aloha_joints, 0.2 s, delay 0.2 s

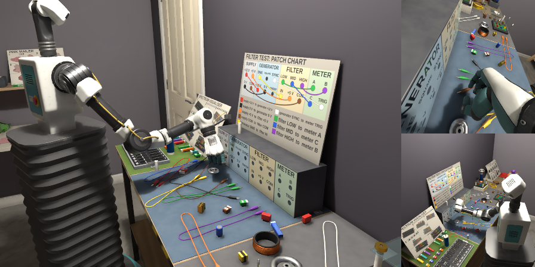R joints 23 28 75 -5 -101 122, 450 -537 81, 32 -3 -95, -60 -78 -18, 11, tips 17 29 106, 18 66 107, 6 43 74, -10 40 66, -21 39 59. Torso joints 446. Base. Camera -494 -1337 637, 68 67 -32, 69 -72 -3
[0.395, 0.486, 1.317, -0.087, -1.762, 2.123, 0.11, 0.017, 0.029, 0.106, 0.018, 0.066, 0.107, 0.006, 0.043, 0.074, -0.010, 0.040, 0.066, -0.021, 0.039, 0.059, 0.446, 0.000, 0.000, 0.000]

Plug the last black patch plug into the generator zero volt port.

[0.240, 0.637, 1.335, -0.016, -1.803, 2.299, 0.11, 0.017, 0.029, 0.106, 0.018, 0.065, 0.107, 0.006, 0.044, 0.074, -0.010, 0.040, 0.066, -0.021, 0.039, 0.059, 0.446, 0.000, 0.000, 0.000]
